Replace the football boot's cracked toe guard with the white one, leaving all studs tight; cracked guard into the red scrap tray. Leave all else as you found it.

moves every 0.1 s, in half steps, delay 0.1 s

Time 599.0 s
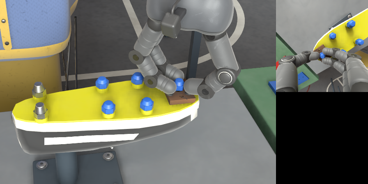C538 R520597381500600500410500544006t500482659i515510660m485511661e416464396

Rt500501499i500500499m500500499
Rt500497500i500506500m500505500
R499498502t500494501i500510500m500509500
Ri500509500m500509500
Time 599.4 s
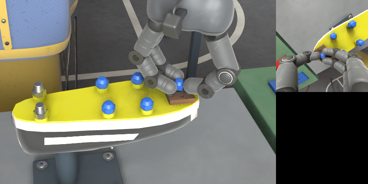C538 R521597381500600500410500544007t500483658i515512660m485512660e416464396

hold
Rm500502500
hold
hold
hold
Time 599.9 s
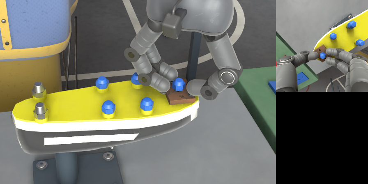C538 R520597381500600500410500544021t500478659i515521660m485521660e416464396

R500498503
R500498503500502500500t500505500i500496500m500496500
R500498503500504500500t500506500i500495500m500495500
Rm500495500
Rt500504500i500495500m500495500
Rt500503500i500495500m500495500
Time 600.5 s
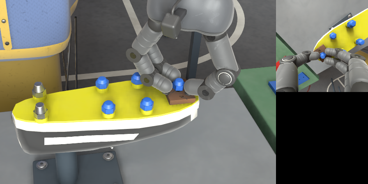C538 R521597381500600500411500545011t500483659i515517660m485516660e416464396

Rt500498500i500495500m500495500
R500498503i500495500m500495500
Ri500499500m500494500
Rt500502499m500499499
R502498501500498500500t500504498i500499498m500499498
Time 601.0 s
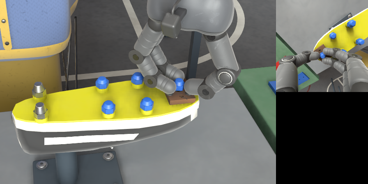C538 R520597381500600500411500545007t500482659i515512660m485510661e416464396

R502498501500496500500t500506497i500497498m500498497
Rt500503499i500498499m500498499
Rt500499500i500499500m500499500
Rt500497501i500501501m500501501
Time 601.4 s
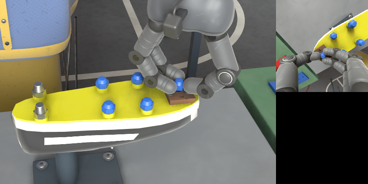C538 R521597381500600500410500544005t500484658i515512660m485511660e416464396

Rt500496500i500502500m500502500
Rt500495500i500504500m500504500
Rt500495500i500505500m500505500
Ri500508500m500510500
Rt500499500i500506500m500507500
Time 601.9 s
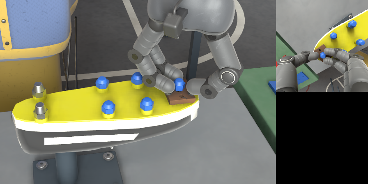C538 R521597381500600500410500544014t500479658i515515660m485515661e416464396

Ri500503500m500504500
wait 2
R499498502
R499498502500504500500t500505501i500496500m500495500
Rt500506501i500495500m500494500
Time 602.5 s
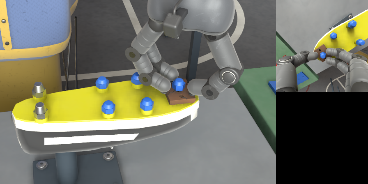C538 R521597381500600500410500544021t500478658i515521660m485521661e416464396

R499498502t500505500i500495500m500494499
Rt500504500i500495500m500494500
Rt500503500i500495500m500494500
Rt500498500i500495500m500495500
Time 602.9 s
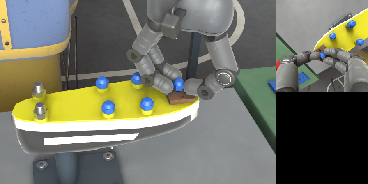C538 R520597381500600500411500545009t500483659i515515660m485515660e416464396

Ri500495500m500494499
Rt500498499i500495500m500494499
Rt500503499i500499499m500498499
R502498501500498500500t500505498i500499498m500498498
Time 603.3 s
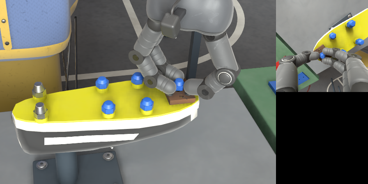C538 R520597381500600500411500545006t500482659i515510661m485510661e416464396

R502498501500496500500t500507497i500498497m500497497
Rt500504498i500498499m500497498
Rt500500499i500499500m500499500
Rt500498501i500501501m500500501
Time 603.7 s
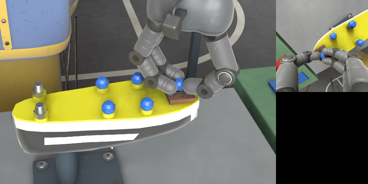C538 R520597381500600500410500544004t500484658i515510660m485511661e416464396

Rt500496500i500502500m500502500
Rt500495500i500504500m500503500
Rt500495500i500505500m500505500
Rt500495500i500510500m500511499
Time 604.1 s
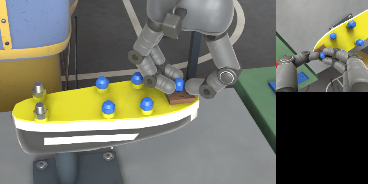C538 R520597381500600500410500544011t500480659i515513660m485513661e416464396

Rt500499500i500507500m500509499
Rm500505499
Rm500501500
Rm500499500
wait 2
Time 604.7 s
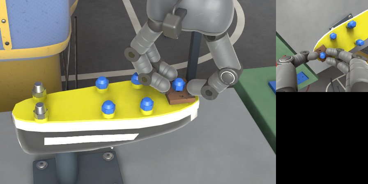C538 R520597381500600500410500544021t500478659i515521660m485521660e416464396

R502498501499504502500t500504500i500496500m500496500
Rt500505500i500495500m500495500
Ri500495500m500495500
Rt500504500i500495500m500495500
Rt500503500i500495500m500495500
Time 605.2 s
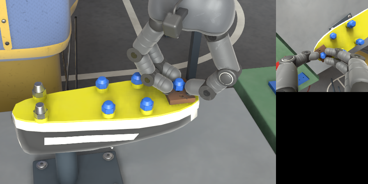C538 R521597381499600500411500545011t500482659i515516660m485516660e417464396

Rt500503500i500495500m500495500
Rt500501500i500495500m500495500
Rt500499500i500499500m500495500
Rm500494499
R500500503500498500500t500502499i500498499m500499499
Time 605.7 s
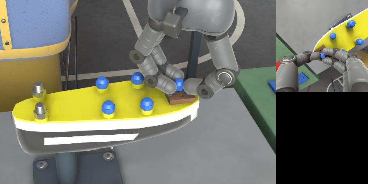C538 R521597381500600500411500545005t500484659i515511661m485511661e417464396

R502500501500496500500t500505498i500496498m500498498
Rt500504498i500497498
R499498502t500500499i500499500m500499500
Rt500497501i500501501m500500501
Rt500496501i500503501m500502501
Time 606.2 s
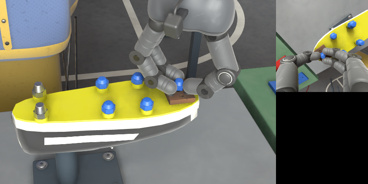C538 R521597381500600500410500544005t500484658i515511660m485511661e417464397

Rt500496500i500505500m500503500
Rt500495500i500506500m500505500
Ri500508499m500510499
Rm500510499
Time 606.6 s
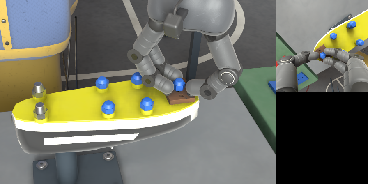C538 R521597381499600500410500544014t500479659i515516661m485515661e417464397

R500498503m500507500
Ri500501500m500501500
Rm500498500
hold
hold
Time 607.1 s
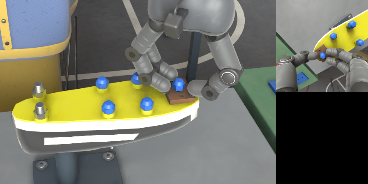C538 R521597381499600500410500544021t500477659i515521660m485521660e417464397

R500498503498502499500t500505500i500496500m500496500
Ri500495500m500495500
R500498503500502500500t500505500i500495500m500495500
Rt500504500i500495500m500495500
Rt500503500i500495500m500495500
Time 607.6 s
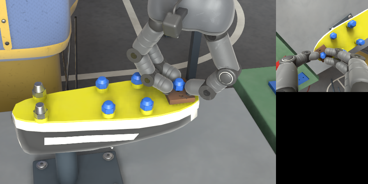C538 R521597381500600500411500545011t500483659i515516660m485516660e417464396

Rt500503500i500495500m500495500
Rt500504500i500499500m500495500
R499498502t500499500i500501500m500495500
Rt500500499i500498499m500499499
R499498502500498500500t500502498i500496498m500498498
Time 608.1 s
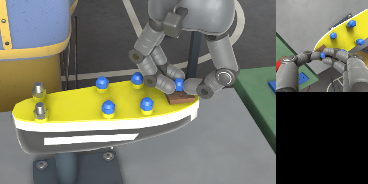C538 R521597381500600500411500545006t500484659i515513661m485511661e417464396

Rt500505497i500495498m500498498
R500498503500498500500t500503498i500498499m500498499
Rt500501500i500501500m500499500
Rt500498500i500502500m500501500
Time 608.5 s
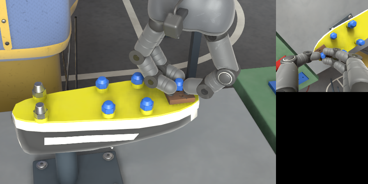C538 R521597381500600500410500544004t500485658i515512660m485511660e417464396

Rt500497500i500503500m500503500
R499498502t500496500i500504500m500504500
Rt500495500i500505500m500505500
Rt500495500i500507500m500508500
Rt500497500i500505500m500506500
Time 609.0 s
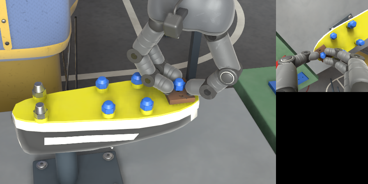C538 R521597381500600500410500544016t500479659i515518660m485517660e417464396

hold
hold
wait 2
R500498503500502500500t500506500i500496500m500495500
Ri500495500
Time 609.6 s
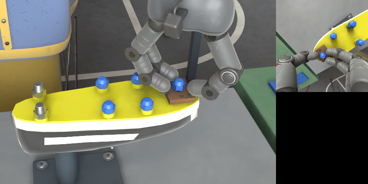C538 R521597381500600500410500544021t500478659i515521660m485521661e417464396

R499498502500502500500t500506500i500495500m500494500
Rt500504500i500495500m500494500
Ri500495500m500494500
Rt500498500i500495500m500494500
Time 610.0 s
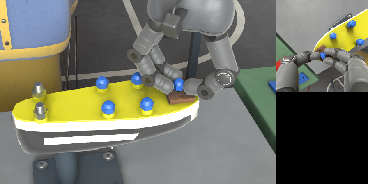C538 R521597381500600500411500545007t500484659i515514660m485513661e417464396

R500498503i500495500m500494499
Ri500498500
Rt500503499i500499499m500498499
R502498501500498500500t500505498i500498498m500498498
Rt500506497i500497497m500497497
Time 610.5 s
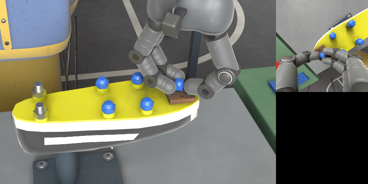C538 R520597381500600500411500545005t500483659i515511660m485510661e417464396

R502498501500498500500t500504498i500497498m500497498
Rt500501500i500499500m500499500
Rt500498501i500501501m500500501
Rt500496500i500502500m500502500
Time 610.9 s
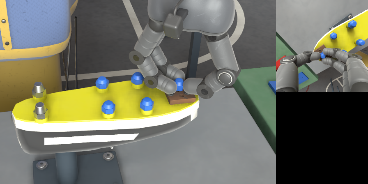C538 R521597381500600500410500544004t500485658i515511660m485511660e417464396

Rt500495500i500504500m500503500
Rt500495500i500505500m500504500
R499498502t500495500i500509500m500510499
Rt500498500i500507500m500511499
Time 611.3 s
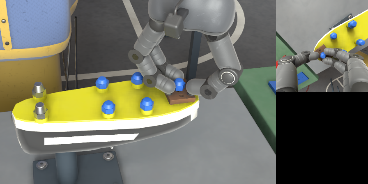C538 R521597381500600500410500544012t500480659i515515660m485513661e417464396

Ri500504500m500507499
Rm500501500
Ri500499500
hold
Rm500499500
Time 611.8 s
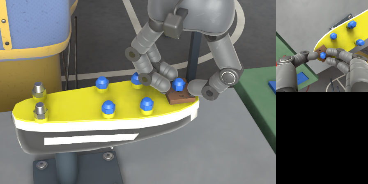C538 R521597381500600500410500544021t500478659i515521660m485521660e417464396

R499498502500502500500t500503500i500497500m500497500
Rt500505500i500495500m500495500
R499498502500502500500i500495500m500495500
Rt500504500i500495500m500495500
Rt500503500i500495500m500495500
